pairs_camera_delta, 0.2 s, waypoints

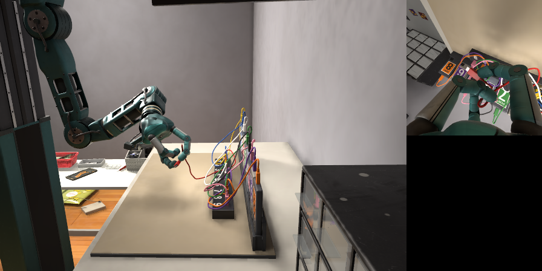R -69 78 857, 53 81 -26, 52 -6 85, 24, tips 0 30 107, 14 8 136, -14 8 136. Base. Camera 436, -3 -96 -27

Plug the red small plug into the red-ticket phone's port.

position x=+12 y=-19 z=+8 rotation rx=-0.4 ry=+3.1 rz=-10.7 grip=-15 index index_x=-22 index_y=-12 index_z=-20 middle middle_x=+21 middle_y=-12 middle_z=-19 | base forward=+0 left=+0 turn_left=+0.0
